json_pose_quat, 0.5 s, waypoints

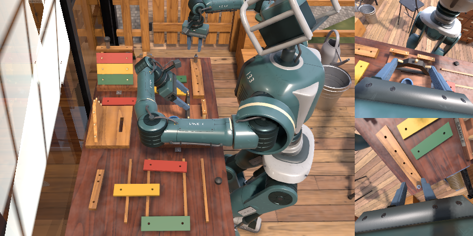R 420 -360 148, 0 0 -100, 100 0 0, 38. L 348 -5 167, -66 -24 -72, -35 94 0, 82. Base. Camera 70 951 1098, 21 -66 -72, -95 -33 2
{"right": {"position": [0.420, -0.360, 0.148], "rotation": [0.001, 0.707, 0.708, -0.002], "gripper": 0.038}, "left": {"position": [0.348, -0.005, 0.167], "rotation": [0.371, 0.163, -0.912, 0.067], "gripper": 0.082}, "base": [0.000, 0.000, 0.000]}

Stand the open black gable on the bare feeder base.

{"left": {"position": [0.348, -0.006, 0.158], "gripper": 0.073}}
